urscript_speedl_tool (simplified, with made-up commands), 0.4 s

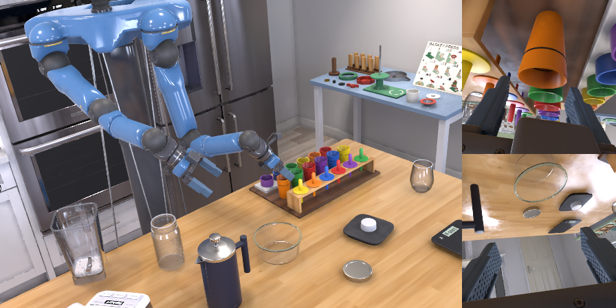R -142 762 1353, 73 67 -13, 28 -12 95, 94. L 110 937 1683, 57 79 23, -37 0 93, 68. Base. Camera 1049, -5 44 89, 99 11 0

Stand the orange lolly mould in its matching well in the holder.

right: speedl(in_tool([0.000, 0.000, 0.000, 0.00, 0.00, 0.00]), a=5)
right: rq_move(0)
left: speedl(in_tool([0.041, 0.001, 0.048, 0.00, 0.01, 0.02]), a=5)
left: rq_move(71)
set_base([0.000, 0.000, 0.000])
